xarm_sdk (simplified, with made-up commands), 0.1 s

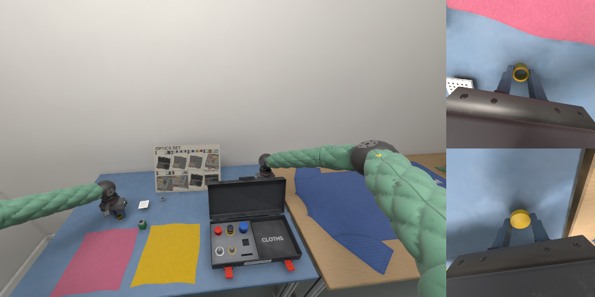R 881 -233 36, -21 -3 -98, 13 -99 0, 37. L 696 587 18, 0 0 -100, -13 99 0, 29. Base. Camera 156 6 835, 83 2 -56, 2 -100 0
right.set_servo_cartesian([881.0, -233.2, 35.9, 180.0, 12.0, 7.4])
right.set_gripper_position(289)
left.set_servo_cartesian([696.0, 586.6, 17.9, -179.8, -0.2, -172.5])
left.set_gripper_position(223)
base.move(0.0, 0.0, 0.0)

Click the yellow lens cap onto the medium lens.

right.set_servo_cartesian([893.2, -232.3, 81.7, 180.0, 12.1, 7.4])
right.set_gripper_position(193)
left.set_servo_cartesian([695.7, 586.9, 18.1, -179.9, -0.1, -172.5])
left.set_gripper_position(143)
